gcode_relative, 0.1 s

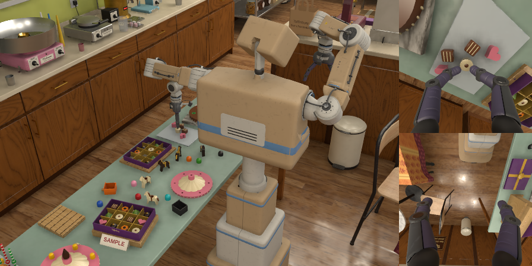R 385 -139 426, 0 0 -100, 0 100 0, 126, tips 0 -74 146, 0 74 147. L 261 579 59, 0 0 -100, -82 -58 0, 16, tips 0 16 146, 0 -16 147. Base. Camera -1415 -617 1298, 71 45 -54, 52 -85 -3

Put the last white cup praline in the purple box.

T2 G91 G1 X-0.6 Y0.0 Z-2.3 A0.0 B0.0 C0.0 S17.1
T2 M100 (thumb) 0.0 1.0 0.0
